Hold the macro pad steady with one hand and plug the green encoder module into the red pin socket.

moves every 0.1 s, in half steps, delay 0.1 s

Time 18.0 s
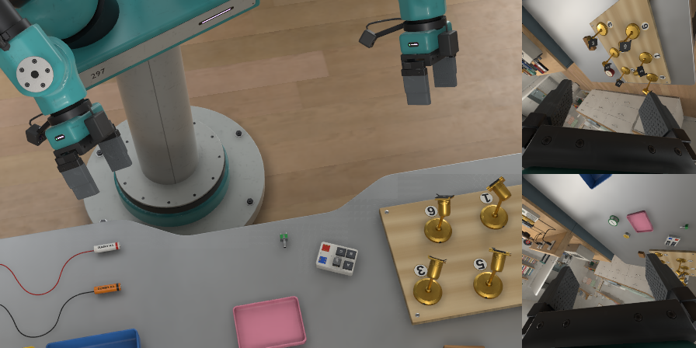C557 R423771422539571441533549581094 L555775466515578439556544570094

hold
R500500500494490508500 L498506492500496504500
R500500500485474523500 L495516482500488508500
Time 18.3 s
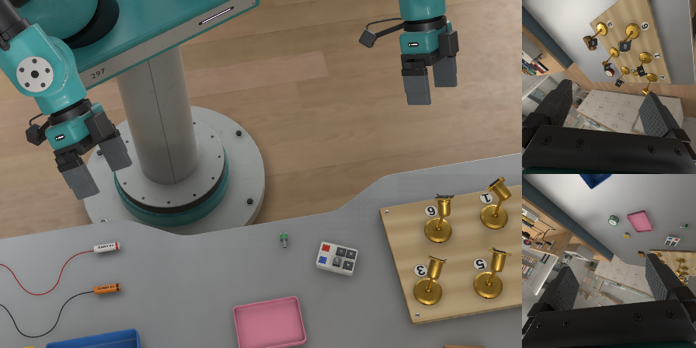C557 R423771422539571441531550581094 L555775465515578439555545570094

R500500500476456535500 L489528471503480512500
R500500500468442546500 L486536461503474516500
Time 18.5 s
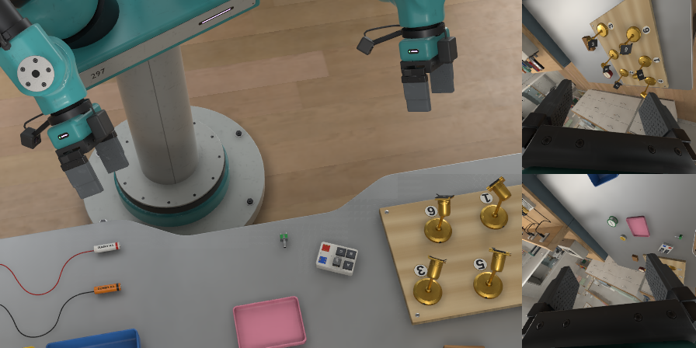C557 R423771422538571441515558580094 L554777463515579440549546574094

R500500498465436554500 L480542455503470520500
R500500500465436556500 L476544457505470520500
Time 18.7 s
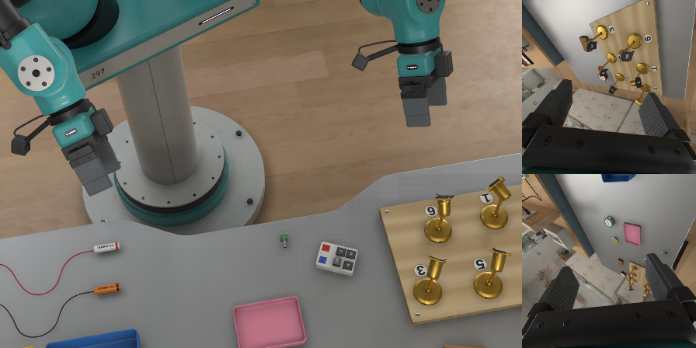C557 R423771422539571441485568572094 L553781458516580443538548579094

R500500500465434554500 L472546459507470518500
R500500500465434554500 L468550461507468518500
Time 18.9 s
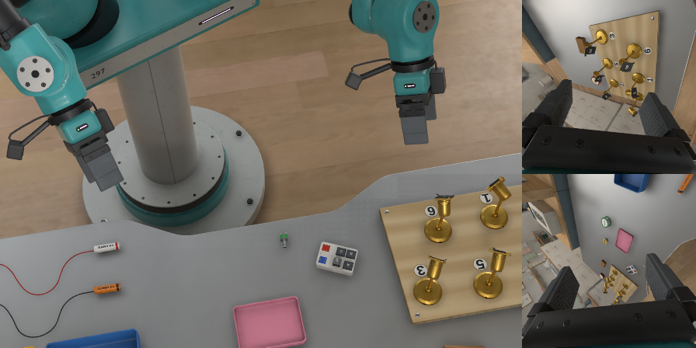C557 R423771422538571441454570555094 L550786454516583447525549584094

R500500500463434554500 L464550464507468518500
R500500500465434554500 L462550468509470518500
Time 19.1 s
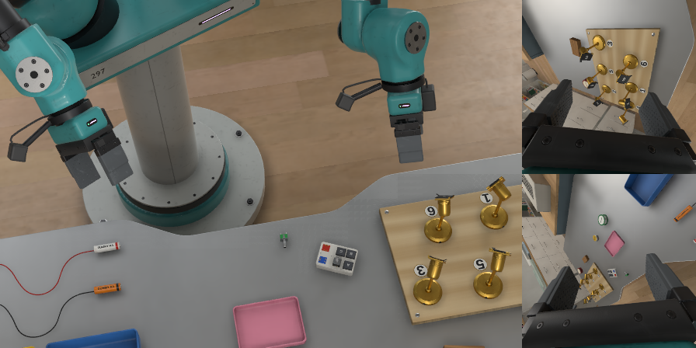C557 R423771422539571441429564530094 L546792450517586451511548587094

R500500500465436554500 L457552470509470518500
R500500500465436554500 L453554472509470518500
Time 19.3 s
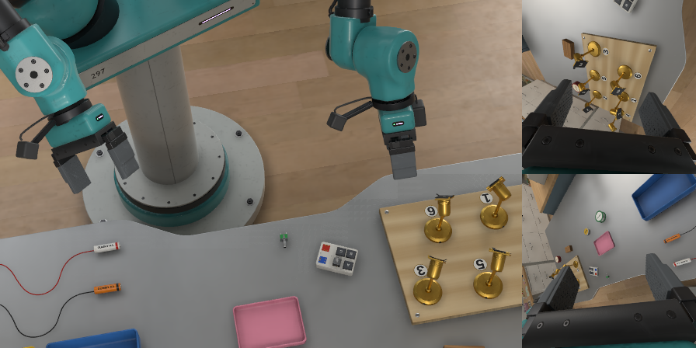C557 R423771422539571441413549503094 L542798446516588456497545589094

R502502496468450548500 L449556478511470518500
R503504488472474535500 L445556481513470517500
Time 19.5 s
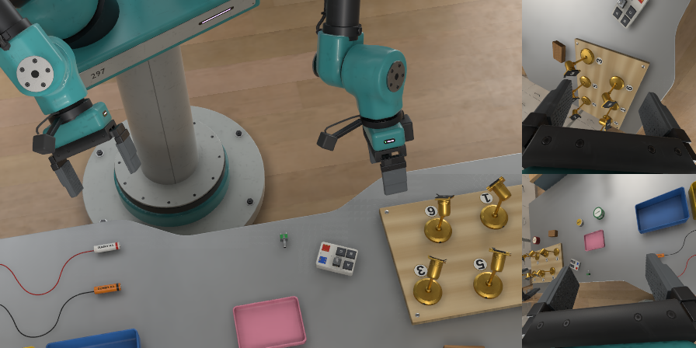C557 R423771422538571441408530476094 L536804443515591461484541590094

R507504484473490527500 L441556483513470515500
R507502480473494521500 L437556485513470515500
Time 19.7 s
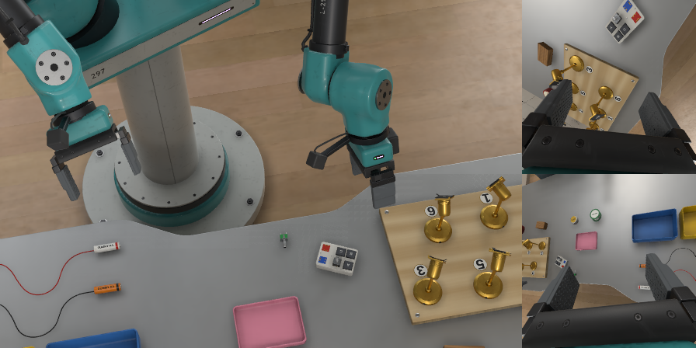C557 R424772420533568435407512466094 L528812441513594469467534588094

R507502482471494519500 L433556487515470513500
R509502482469494520500 L430556491517470513500
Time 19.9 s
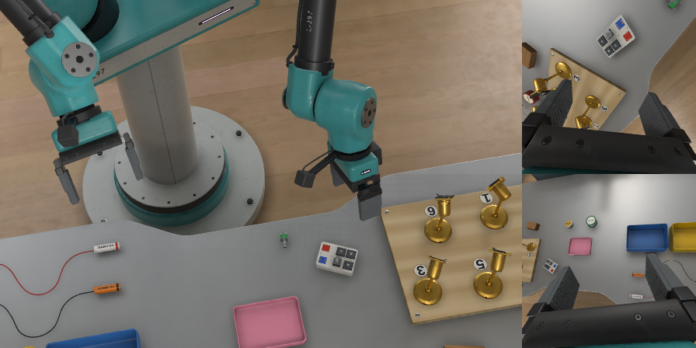C557 R424772418531565430407504463094 L523816440511596473458529586094

R511500481469492516500 L428554495517470513500
R511504481469490514500 L424556500517470513500
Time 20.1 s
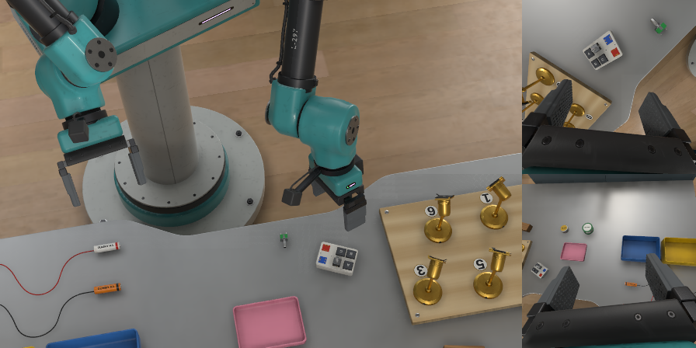C557 R425772416528559424408493461094 L515822439509598481447521582094

R511502483467488514500 L420556504517470513500
R511502483469486512500 L418556506519472513500
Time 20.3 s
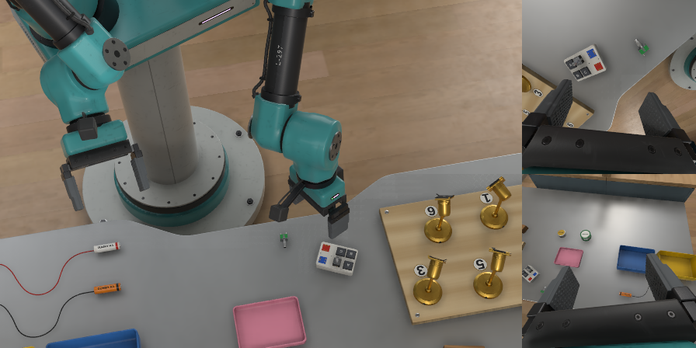C557 R427773414529549418412481457094 L504830439505599490435511575094

R511502483468482510500 L428548507516476509500
R511504485470482507500 L448534506512482505500
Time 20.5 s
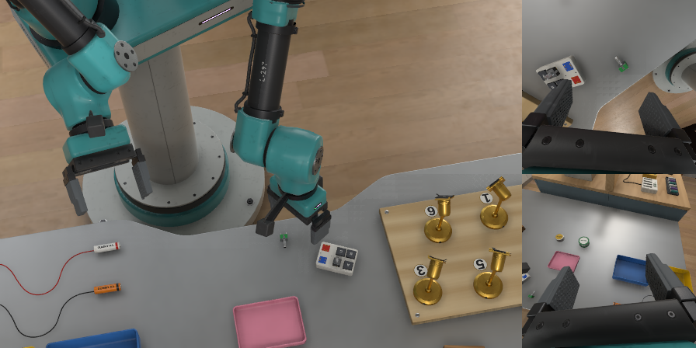C557 R428773412532542415415474455094 L498835440502600495429505570094

R510502492478486503500 L468520506508490504500
R504500496490494500500
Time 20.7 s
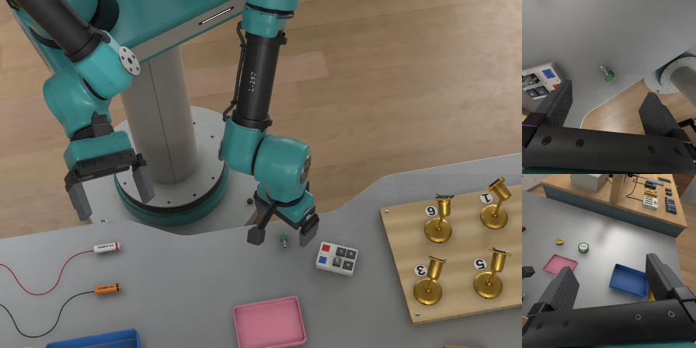C557 R429773411537534414419467452094 L493838441501600499425501566094

L498500500500500502500
hold
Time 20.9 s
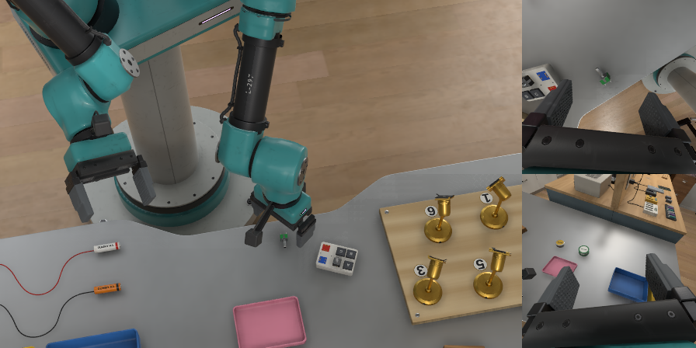C557 R429773410538532413419466452094 L492838441500600500425500566094

R500500500500500500460 L502500500500500500460
R504502496492494502460 L502502500500494500460
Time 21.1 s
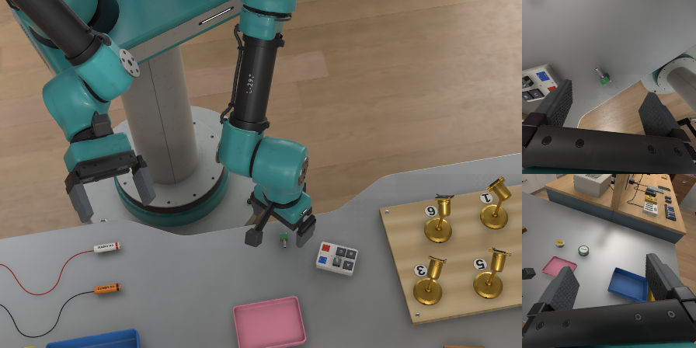C557 R429773410538532413419466452094 L492838441500600500425500566094

R510504490482484503460 L500504500500486500460
R511506487476476503460 L498506500500478500460
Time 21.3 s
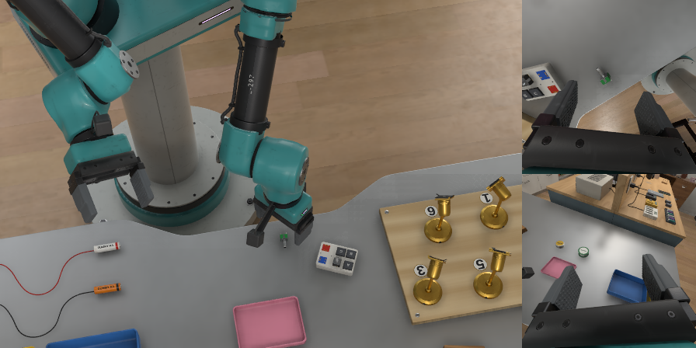C557 R430773410541529413421463451081 L492839441500600500422500563076

R511506487476472503460 L498508500500472500460
R514506489478472503463 L500508500500468500467
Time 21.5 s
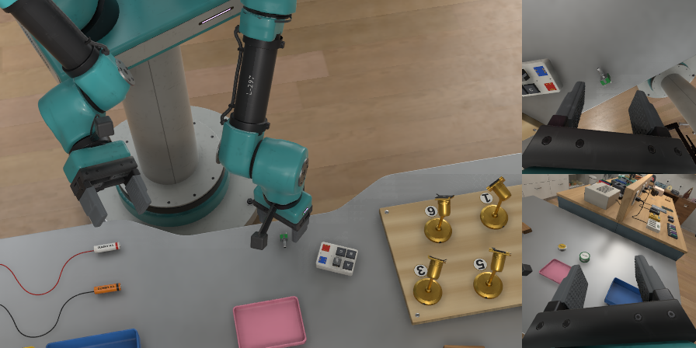C557 R431774408549522416427457447063 L492839441500600500417500555058

R514506489480470503500 L500508500500466500500
R514508491480468503500 L500508500500466500500
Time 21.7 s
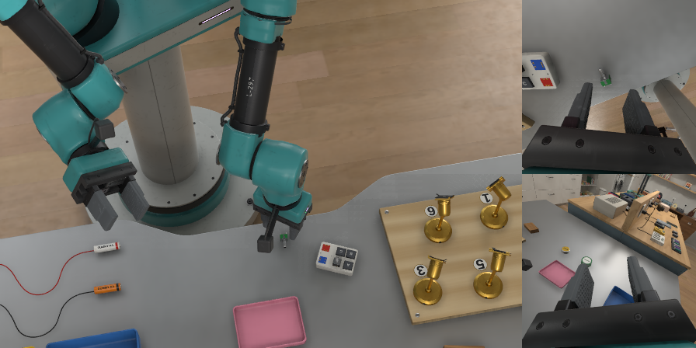C557 R433774407558516420434452443045 L492840441500600500410500544040

R512510491484466503500 L500508500500466500500
R512510491486466503500 L500508502500466500500
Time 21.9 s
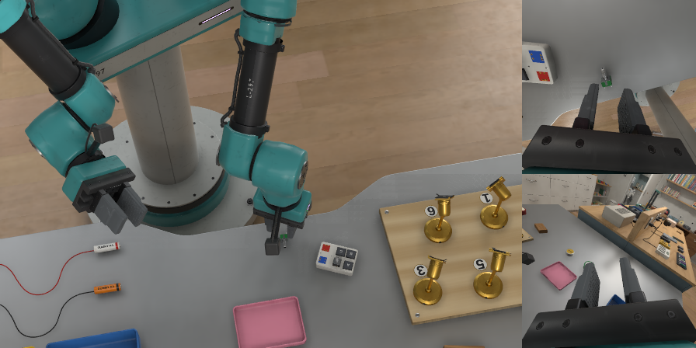C557 R435775406567511427442447438030 L492841441500600500405500532030

R512510491488466505500 L498510502500466500500
R512512493492464504500 L498510500500466500500
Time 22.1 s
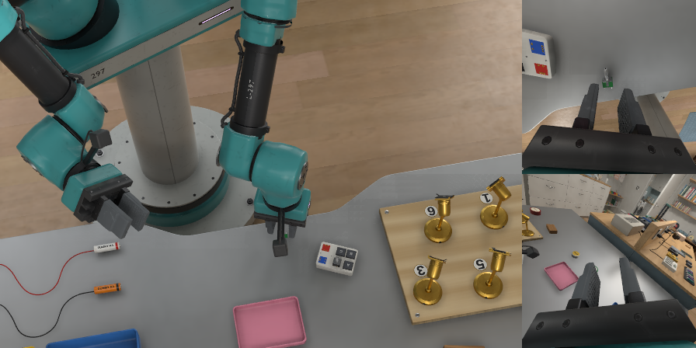C557 R436777405576509436451443434030 L492842441500600500402500519030

R510512494494464506500 L500508500500466500500
R510514494496464506500 L500508502500472500500
